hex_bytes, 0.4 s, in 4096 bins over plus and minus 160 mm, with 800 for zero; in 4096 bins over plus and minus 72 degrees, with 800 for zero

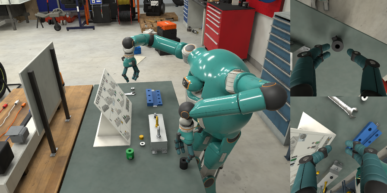R -114 652 1398, 0 100 -1, 76 0 65, 34, tips 0 -26 145, 12 25 147, -12 25 147. L 148 754 801, -1 100 0, 38 0 -92, 43, tips 0 31 146, 12 -29 147, -12 -29 147. Base. Camera 830, -2 49 87, 100 4 0

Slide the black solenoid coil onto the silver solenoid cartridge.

800800800800800800BC08008008008008008008008008008107EA934800800800A92800800800800800800800800800800800800
